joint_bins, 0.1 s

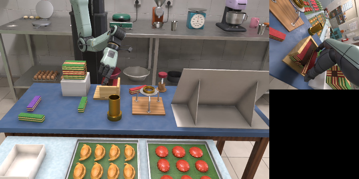R joints -51 4 115 -39 -99 24, 449 247 81, 5 -36 -93, 99 12 0, 74, tips 20 -8 149, 20 117 150, 8 54 76, -13 51 67. Torso joints 659. Base. Camera 1510 513 602, -88 -8 -47, -11 99 3

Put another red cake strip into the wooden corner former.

128 129 126 128 129 129 131 128 128 128 128 128 128 128 128 128 128 128 128 128 128 128 128
